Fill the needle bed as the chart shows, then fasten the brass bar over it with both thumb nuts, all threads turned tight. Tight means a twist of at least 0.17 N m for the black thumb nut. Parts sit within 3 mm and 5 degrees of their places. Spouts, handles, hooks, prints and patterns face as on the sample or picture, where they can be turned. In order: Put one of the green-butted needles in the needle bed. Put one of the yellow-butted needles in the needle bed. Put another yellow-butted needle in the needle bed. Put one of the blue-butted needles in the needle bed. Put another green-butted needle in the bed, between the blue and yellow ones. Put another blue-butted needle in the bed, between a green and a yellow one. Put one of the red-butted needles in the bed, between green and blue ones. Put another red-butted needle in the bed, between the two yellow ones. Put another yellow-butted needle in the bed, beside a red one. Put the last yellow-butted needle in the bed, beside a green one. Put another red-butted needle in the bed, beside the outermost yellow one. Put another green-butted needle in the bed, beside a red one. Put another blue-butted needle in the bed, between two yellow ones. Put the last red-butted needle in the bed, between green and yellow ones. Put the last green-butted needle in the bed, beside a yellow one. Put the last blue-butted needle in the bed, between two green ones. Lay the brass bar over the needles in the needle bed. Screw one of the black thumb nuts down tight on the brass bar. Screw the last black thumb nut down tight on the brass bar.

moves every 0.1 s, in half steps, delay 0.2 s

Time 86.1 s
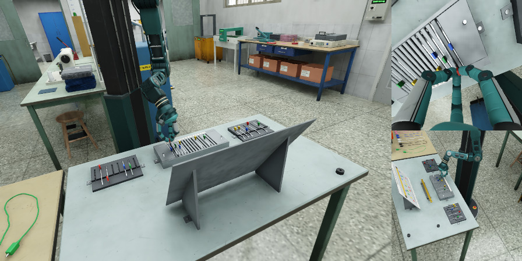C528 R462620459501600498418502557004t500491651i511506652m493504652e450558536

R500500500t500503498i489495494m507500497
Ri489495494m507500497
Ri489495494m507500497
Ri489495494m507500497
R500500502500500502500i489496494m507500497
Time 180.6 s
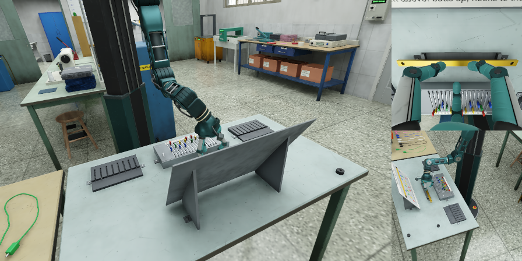C528 R504621424500600500400500509052t500466652i530517653m471517653e460558485

R500516500
R500508502
R500502502
hold
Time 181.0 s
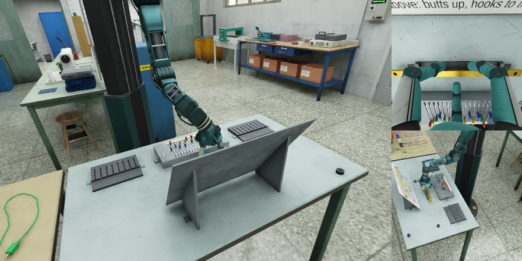C528 R505627421500600500400500509052t500466652i530517653m471517653e461557483

hold
R500508500t500505500i495497500m505497500
R500516500
R502516500t500505500m505497500
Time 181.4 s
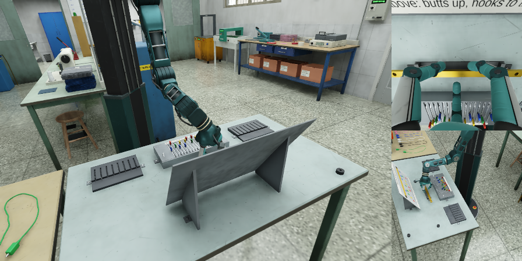C528 R505627422500600500400500509052t500466652i530517653m471517653e461557483

R502512500t500505500i495497500m505497500
R500508500t500505500i495497500m505497500
Rt500505500i495497500m505497500
Rt500505500i495497500m501499499
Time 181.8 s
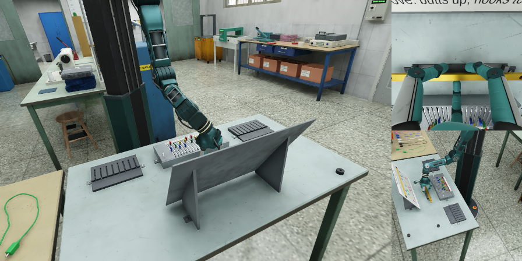C528 R505630422500600500400500509038t500472652i524514653m477513653e461557482

Rt500505500i495497500
Rt500505500i495497500
Rt500505500i495497500
Rt500505500i495497500
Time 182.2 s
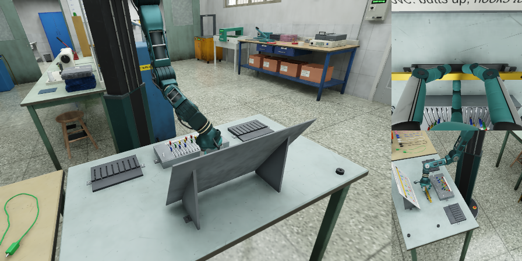C528 R505631422500600500400500509028t500479652i518510653m479512652e461557482

Rt500505500i495497499
Rt500505500i494497499
Rt500505500i495497499
Rt500505500i499500500
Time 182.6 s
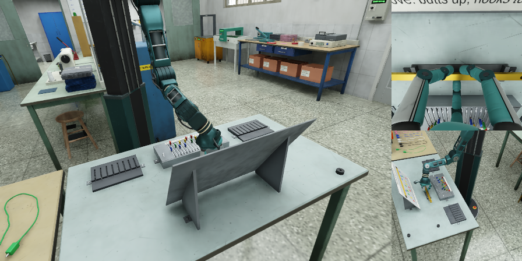C528 R505631422500600500400500509021t500485653i513507653m478512652e461557482

Rt500505500
Rt500506500
Rt500506499m501500500
Rt500506497i494496497m506496498
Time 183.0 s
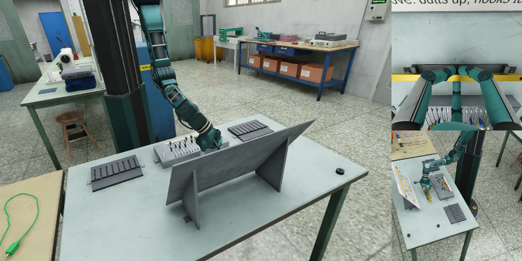C528 R505631422500600500400500509017t500489653i511506653m477513652e461557482

Rt500514491i481489488m520489491
Rt500522484i471483477m531482481
Rt500524482i471483475m534481477
Rt500521485i475486479m530482480
